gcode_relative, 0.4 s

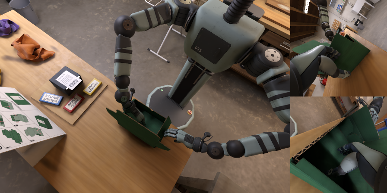R 513 -60 14, 8 2 -100, -10 99 1, 73, tips 11 -4 104, 17 82 106, 3 82 105, -11 83 102. L 478 134 82, 25 -42 -87, -11 88 -46, 57, tips 13 -4 105, 18 -73 105, 3 -74 105, -10 -75 102. Base. Camera 726 71 805, -40 -22 -89, -65 75 11

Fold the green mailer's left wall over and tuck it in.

T1 G91 G1 X0.0 Y0.0 Z0.0 A0.0 B0.0 C0.0 S73.4
T2 G91 G1 X5.4 Y-35.6 Z-4.5 A0.9 B0.3 C0.0 S57.6
T2 M100 (index) -0.2 -1.2 0.0
